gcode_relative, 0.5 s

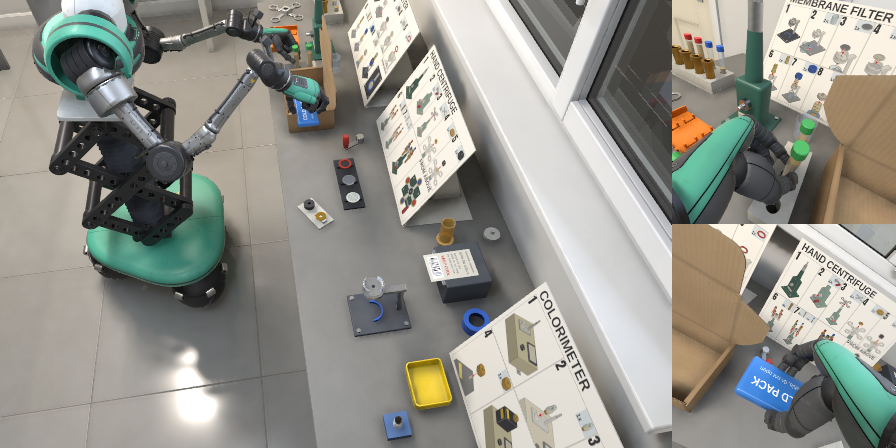R 563 -242 941, 0 17 -99, 100 0 0, 51, tips 15 14 125, 24 80 125, 6 80 126, -10 43 56, -22 41 51. L 571 145 834, 50 -50 -70, -71 -71 0, 4, tips 15 -31 124, 16 -57 125, 7 -43 73, -10 -41 65, -21 -39 59. Base. Camera 462 -1426 1933, 9 61 -78, 99 -16 -1

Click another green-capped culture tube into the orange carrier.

T1 G91 G1 X0.0 Y0.0 Z0.0 A0.0 B0.0 C0.0 S36.1
T2 G91 G1 X0.3 Y8.9 Z55.7 A2.8 B1.6 C-1.4 S0.0
T2 M100 (thumb) 1.1 -7.0 -4.3
T2 M100 (index) 2.4 7.5 -4.6
T2 M100 (middle) 0.0 -0.2 -3.9
T2 M100 (ring) 0.1 0.0 -4.0
T2 M100 (little) 0.5 -0.2 -2.3
